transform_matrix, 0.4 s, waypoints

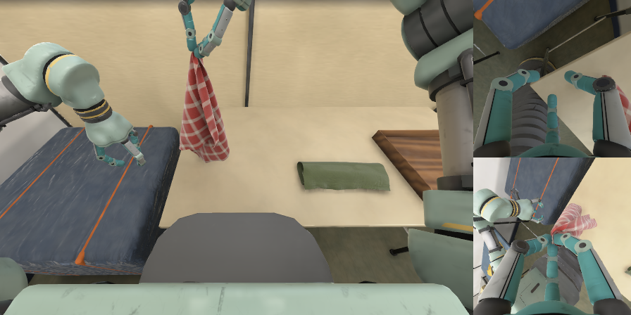R 468 76 430, 0 56 -83, -2 -83 -56, 2, tips 0 -8 147, 8 5 147, -8 6 147. L 401 309 168, 0 0 -100, 100 0 0, 47, tips 0 31 146, 27 -16 146, -28 -16 146. Base. Head 0 50. Camera 103 1 528, 64 0 -77, 0 -100 0
right matrix: 1.000 -0.020 -0.004 0.468 -0.014 -0.829 0.559 0.076 -0.014 -0.559 -0.829 0.430; gripper: 0.002; thumb: 0.000 -0.008 0.147; index: 0.008 0.005 0.147; middle: -0.008 0.006 0.147
left matrix: 0.002 1.000 -0.002 0.401 1.000 -0.002 -0.003 0.309 -0.003 -0.002 -1.000 0.168; gripper: 0.047; thumb: 0.000 0.031 0.146; index: 0.027 -0.016 0.146; middle: -0.028 -0.016 0.146
base: 0.000 0.000 0.000
head: -0.002 0.871

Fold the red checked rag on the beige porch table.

right matrix: 0.909 0.417 0.000 0.468 0.352 -0.766 0.538 -0.006 0.224 -0.489 -0.843 0.378; gripper: 0.000; thumb: 0.000 0.004 0.140; index: -0.008 -0.004 0.137; middle: 0.008 -0.005 0.137
left matrix: -0.002 1.000 0.000 0.402 1.000 0.002 -0.001 0.310 -0.001 0.000 -1.000 0.166; middle: -0.027 -0.016 0.146
